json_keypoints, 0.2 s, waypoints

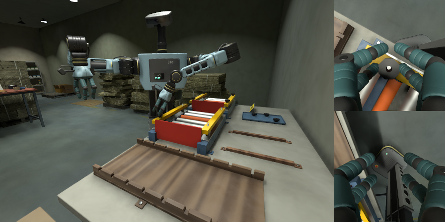R 332 -420 260, 0 0 -100, -78 -63 0, 39, tips 19 -28 131, 19 28 131, -19 28 131, -19 -28 131. L 272 -84 138, -11 -48 -87, -97 24 0, 7, tips 19 14 128, 19 -9 127, -19 -23 131, -19 22 131. Base. Camera 1086 -191 379, -94 19 -28, 20 98 -3
{"right": {"points": [332.2, -420.3, 380.4, 355.4, -401.4, 260.5, 309.3, -439.0, 260.3], "thumb": [18.8, -27.7, 131.1], "index": [18.6, 28.0, 131.0], "middle": [-18.6, 27.7, 131.1], "ring": [-18.6, -27.9, 130.9]}, "left": {"points": [286.0, -26.3, 242.6, 259.4, -80.6, 138.1, 285.3, -86.9, 138.2], "thumb": [18.7, 13.8, 128.2], "index": [18.6, -9.1, 126.6], "middle": [-18.6, -22.7, 130.6], "ring": [-18.6, 21.8, 130.6]}, "base": [0.0, 0.0, 0.000]}

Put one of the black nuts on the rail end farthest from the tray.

{"right": {"points": [332.1, -420.4, 380.4, 355.4, -401.6, 260.4, 309.4, -439.0, 260.3], "thumb": [18.8, -27.7, 131.0], "index": [18.6, 28.1, 131.0], "middle": [-18.6, 27.6, 131.0], "ring": [-18.6, -28.4, 130.8]}, "left": {"points": [286.1, -26.3, 241.6, 252.8, -78.9, 137.0, 292.0, -88.4, 137.1], "thumb": [18.7, 23.3, 130.2], "index": [18.6, -19.6, 129.5], "middle": [-18.6, -20.3, 129.2], "ring": [-18.6, 19.3, 129.1]}}
